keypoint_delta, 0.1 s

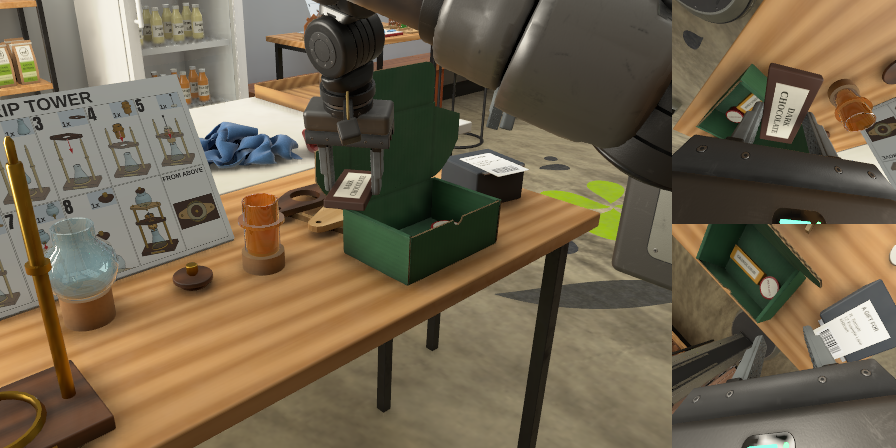R 281 293 1050, -25 93 -28, -13 26 96, 53. L 21 312 816, 6 97 25, -97 0 24, 55. Base. Camera 476, 0 42 91, 100 1 0

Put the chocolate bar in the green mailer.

R477479536477491496499501494 L533499535521499506501499486 B500500500
